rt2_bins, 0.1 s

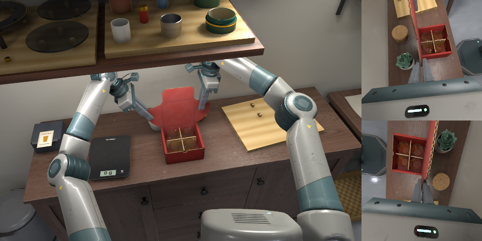R 754 -95 171, 0 14 -99, 100 1 0, 4. L 752 120 154, 0 -53 -85, -100 -1 0, 9. Base. Camera -69 126 961, 69 -11 -72, -17 -99 -1

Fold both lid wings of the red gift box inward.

0 128 128 128 128 128 128 247 128 128 128 128 128 128 242 128 128 128
